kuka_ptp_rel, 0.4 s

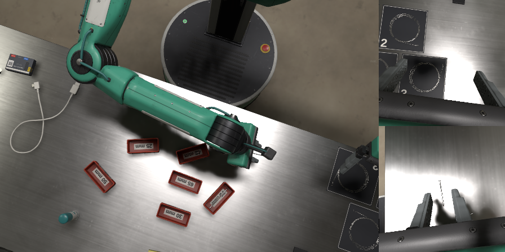R joints 70 4 -81 90 -103 66 -14, 506 218 36, -4 52 -85, 100 9 0, 32. L joints 69 96 -66 125 -100 65 29, 489 475 151, 50 -4 -87, -7 -100 1, 110. Torso joints 598. Camera 640 61 968, -15 -5 -99, -34 94 1

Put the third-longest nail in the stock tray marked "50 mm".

R: PTP_REL {A1 -1.23, A2 -1.57, A3 -1.09, A4 -2.29, A5 -1.02, A6 -1.37, A7 -0.78}
L: PTP_REL {A1 0.02, A2 -0.09, A3 0.05, A4 -0.12, A5 0.04, A6 0.09, A7 -0.06}
